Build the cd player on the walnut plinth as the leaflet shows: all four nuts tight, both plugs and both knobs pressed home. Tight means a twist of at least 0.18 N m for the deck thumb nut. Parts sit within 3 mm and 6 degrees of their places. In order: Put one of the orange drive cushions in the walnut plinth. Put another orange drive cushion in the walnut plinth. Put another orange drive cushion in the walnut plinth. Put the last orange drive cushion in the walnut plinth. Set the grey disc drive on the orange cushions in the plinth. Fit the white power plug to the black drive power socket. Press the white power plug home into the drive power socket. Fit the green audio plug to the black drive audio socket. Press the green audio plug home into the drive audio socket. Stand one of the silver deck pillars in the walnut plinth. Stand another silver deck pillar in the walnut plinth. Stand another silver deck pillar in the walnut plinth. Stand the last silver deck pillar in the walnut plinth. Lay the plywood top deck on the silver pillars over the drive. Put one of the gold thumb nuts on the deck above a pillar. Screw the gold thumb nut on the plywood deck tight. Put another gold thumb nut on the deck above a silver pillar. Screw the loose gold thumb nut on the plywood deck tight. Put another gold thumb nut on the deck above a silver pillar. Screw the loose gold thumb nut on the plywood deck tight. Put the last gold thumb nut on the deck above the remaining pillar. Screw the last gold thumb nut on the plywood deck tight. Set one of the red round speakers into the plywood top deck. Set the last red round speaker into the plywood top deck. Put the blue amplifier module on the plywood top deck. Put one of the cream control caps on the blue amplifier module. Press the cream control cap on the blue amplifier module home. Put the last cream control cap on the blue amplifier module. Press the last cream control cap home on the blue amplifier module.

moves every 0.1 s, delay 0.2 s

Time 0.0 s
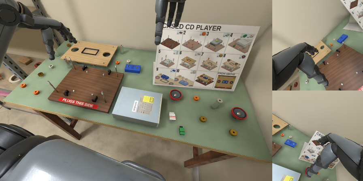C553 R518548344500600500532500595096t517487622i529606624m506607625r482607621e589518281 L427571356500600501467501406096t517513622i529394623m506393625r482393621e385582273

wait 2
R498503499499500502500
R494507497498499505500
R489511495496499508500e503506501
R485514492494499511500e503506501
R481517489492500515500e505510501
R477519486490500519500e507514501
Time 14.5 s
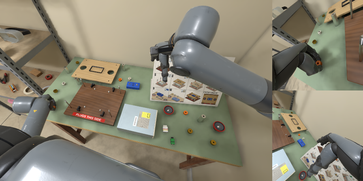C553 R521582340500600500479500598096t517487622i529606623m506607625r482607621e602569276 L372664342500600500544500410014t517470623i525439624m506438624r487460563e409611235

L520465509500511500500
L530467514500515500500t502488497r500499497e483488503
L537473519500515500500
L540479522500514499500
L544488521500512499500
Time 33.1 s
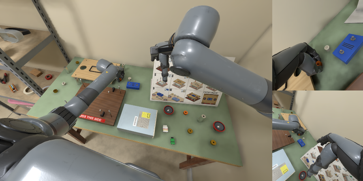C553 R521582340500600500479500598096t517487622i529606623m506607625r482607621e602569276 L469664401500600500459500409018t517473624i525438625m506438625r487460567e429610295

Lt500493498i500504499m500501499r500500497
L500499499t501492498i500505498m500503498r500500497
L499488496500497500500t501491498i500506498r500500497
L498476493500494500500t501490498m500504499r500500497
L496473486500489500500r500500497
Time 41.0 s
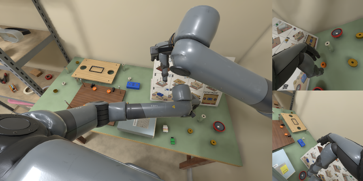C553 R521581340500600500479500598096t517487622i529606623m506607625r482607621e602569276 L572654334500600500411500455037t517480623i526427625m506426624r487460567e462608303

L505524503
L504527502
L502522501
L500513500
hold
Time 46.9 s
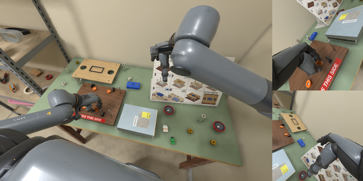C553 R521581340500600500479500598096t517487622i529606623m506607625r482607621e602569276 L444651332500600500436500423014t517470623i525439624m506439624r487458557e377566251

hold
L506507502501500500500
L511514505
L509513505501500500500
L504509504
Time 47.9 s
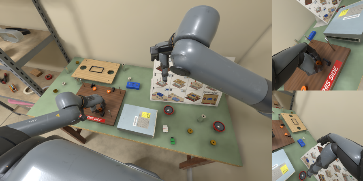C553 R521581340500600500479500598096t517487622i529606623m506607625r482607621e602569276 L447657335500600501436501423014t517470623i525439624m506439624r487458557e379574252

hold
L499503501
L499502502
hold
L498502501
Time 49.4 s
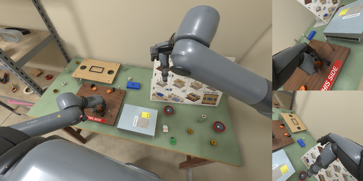C553 R521581340500600500479500598096t517487622i529606623m506607625r482607621e602569276 L448658335500600501436501423014t516470623i525440624m506439624r487458557e380576252

hold
L500500499
hold
hold
L500503499
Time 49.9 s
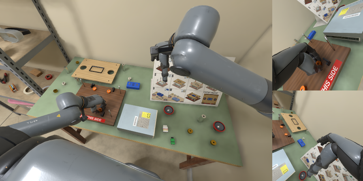C553 R521581340500600500479500598096t517487622i529606623m506607625r482607621e602569276 L447658335500600501436501423014t516470623i525440624m506439624r487458557e380575252

L500506499
hold
L500503499
hold
hold
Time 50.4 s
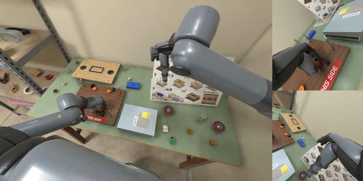C553 R521581340500600500479500598096t517487622i529606623m506607625r482607621e602569276 L447659335500600501436501423014t516470623i525440624m506439624r487458557e380576252

Lt501493498i500502499m500503499
L500502499t500501500i500501500m500501500
Li500499500m500499500
L500501500t500502500i500498500m500499500
Lt500502500i500498500m500498500
Lt500503500i500497500m500497500
Lt501506500i501494500m500493499r500501504
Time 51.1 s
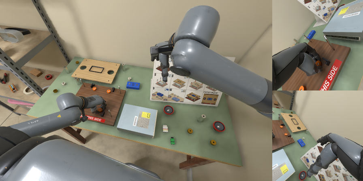C553 R521581340500600500479500598096t517487622i529606623m506607625r482607621e601569276 L447659335500600501436501423018t516472623i525438624m506437625r487458557e380576252

L499498500t501507500i501494500r500501505
L499489500m500496500r500500506
L500481500t500502501r500501506
L500486499t500498501r500501505
Lt500497500
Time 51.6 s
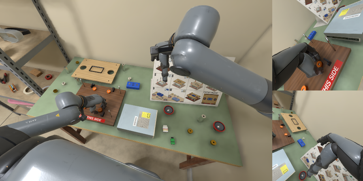C553 R521581340500600500479500598096t517487622i529606623m506607625r482607621e602569276 L447656335500600501436501423031t517478623i525431624m506430624r487459562e379574252

Li500499501
Lr500500501
hold
Lt515495501i501490501m500495502r500500502
Lt540476493i503465497m500477504r500501515
Lt551456477i506440482m500444496r499474546
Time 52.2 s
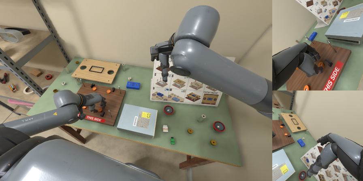C553 R521581340500600500479500598096t517487622i529606623m506607625r482607621e602569276 L447654334500600501436501423029t517476623i526430625m506430625r487460567e379572252

Lt538441461i506442474m500429480r494424546
Lt503440456i504461475m500447479r492402519
Lt488460470i502484486r493422489
Li501493493m500490491
Lt494495497m500492492r499490492
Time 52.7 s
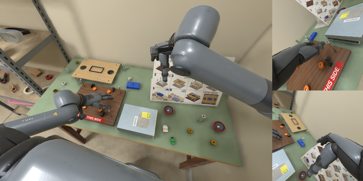C553 R521581340500600500479500598096t517487622i529606623m506607625r482607621e602569276 L447654334500600501436501423033t570409582i533362601m506356610r481380615e378572252

Lt497497499m500494494r499494495
Rt517509502i501507497m500503500r500501500 Lr500496496
Rt548538497i502518491m500516497r499507497 Lr500496496
Rt560569480i503530480m500529491r498520491
Rt541589460i503529477m500537482r497526486 Lr500499499
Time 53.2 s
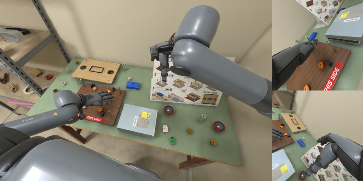C553 R521581340500600500479500598096t525491623i529609622m506609625r482608621e602569276 L447654334500600501436501423028t558397574i533357597m506347602r478357599e378572252

Rt499584454i502519483m500529481r497527481
Rt479555468i501507493r498517486
Rt478526486i500504496m500507492r499511490
Ri500502497r499505495
R499502500499501500500t495503499m500502498
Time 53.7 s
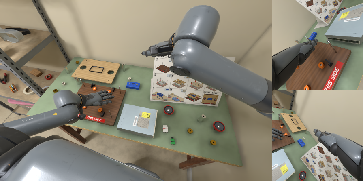C553 R521581340500600500479500598030t566598576i533641599m506650604r479640601e602569276 L447654334500600501436501423028t558397574i533357597m506347602r478356597e378572252

R495515500497505501500
R491529501495510501500t499500500
R487539500494513502500
R485542499494515502500t499500500
R485542497493516503500
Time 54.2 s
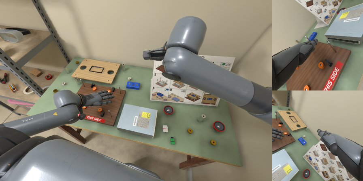C553 R518590340498600495489505599028t559603574i533643596m506653601r478644597e599572277 L447654334500600501436501423028t558397574i533357597m506347602r478356597e378572252

R485540495493515504500
R485538493493515504500
R485536491494515504500
R484533490494515504500e486517498
R485530489494515505500e487516497
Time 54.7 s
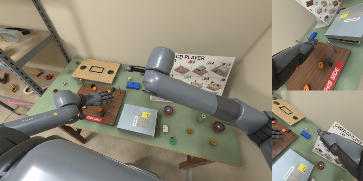C553 R510612337489598483517519597028t558603574i533643596m506653601r478644597e590583278 L447654334500600501436501423028t558397574i533357597m506347602r478356597e378572252

R485527487495515506500
R485525485495515506500
R484521483495515507500
R485518481495515507500 L501497501
R485514478495515507500 L506486509498498500500
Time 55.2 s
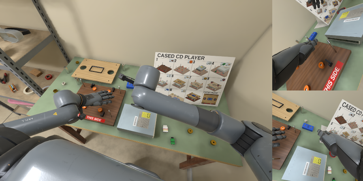C553 R501627330473594478541532586028t558603574i533643596m506653601r478644597e583593275 L447654334500600501436501423028t558397574i533357597m506347602r478356597e378572252

R484510476495515507500 L512474518497497501500
R484506473496515508500 L516465525495496501500
R484501471497514509500e494517483 L519461527494495501500
R486496470497513508500e495514484 L521458525493494501500
R488493472497511507500e494513486 L521456522493494502500
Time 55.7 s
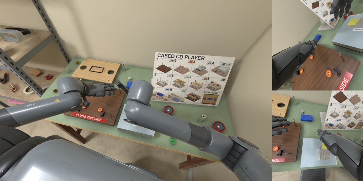C553 R492632317453586480557546568028t558603574i533643596m506653601r478644597e577604267 L452642343499600495440496420028t558397574i533357597m506347602r478356597e378569261

R492495482498506504500 L520455518493495502500
L520454514492495501500
L520453509492496500500
L519452504492496501500
L518451498492496501500
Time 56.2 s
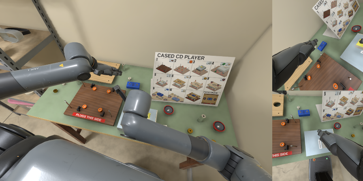C553 R487630308444582484561553559028t558603574i533643596m506653601r478644597e575609262 L463618352497598481449482416028t558397574i533357597m506347602r478356597e382561281

L517451494492497501500
L516452488492498500500
L515453484492498500500
L513455480493498500500
L512456477493498500500
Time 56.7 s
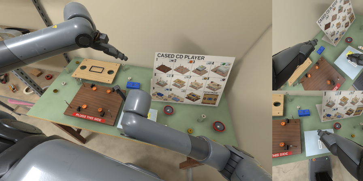C553 R487630308444582484561553559028t558603574i533643596m506653601r478644597e575609262 L472591348497594467454469417028t558397574i533357597m506347602r478356597e387555293

L510457473493499500500
L509459471493500500500
L508461469493500501500
L507462467494500501500
L507463465494500500500
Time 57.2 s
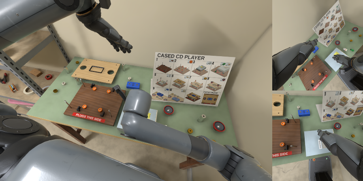C553 R487630308444582484561553559028t558603574i533643596m506653601r478644597e575609262 L478568334498589455456459420028t558397574i533357597m506347602r478356597e390549299

L506464463494501500500e502476499
L505466462495501500500e502474497
L504467462495501500500e504482501
L504469463495501500500
R500500500 L503474468495501500500
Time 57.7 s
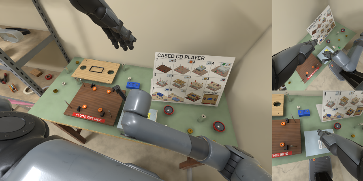C553 R487630308444582484561553559028t558603574i533643596m506653601r478644597e575609262 L481549313496585447456451425028t558397574i533357597m506347602r478356597e393538301

L502485480
hold
hold
L500500501
hold
